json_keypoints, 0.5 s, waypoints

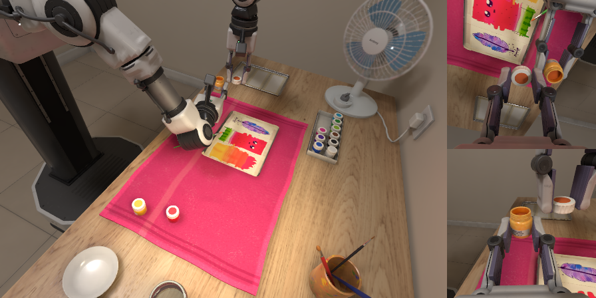R 584 135 899, -18 98 0, 98 18 0, 27. L 632 150 942, 2 0 -100, -96 -28 -2, 29. Camera 819 -437 1301, -22 64 -74, 91 41 9
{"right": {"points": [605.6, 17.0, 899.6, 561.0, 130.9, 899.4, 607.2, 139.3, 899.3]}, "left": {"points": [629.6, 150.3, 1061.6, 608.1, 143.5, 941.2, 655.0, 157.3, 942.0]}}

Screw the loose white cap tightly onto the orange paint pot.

{"right": {"points": [601.3, 38.5, 899.9, 561.9, 153.4, 899.8, 598.9, 159.9, 899.8]}, "left": {"points": [580.5, 160.1, 1072.1, 571.3, 156.8, 952.1, 590.2, 163.4, 952.1]}}
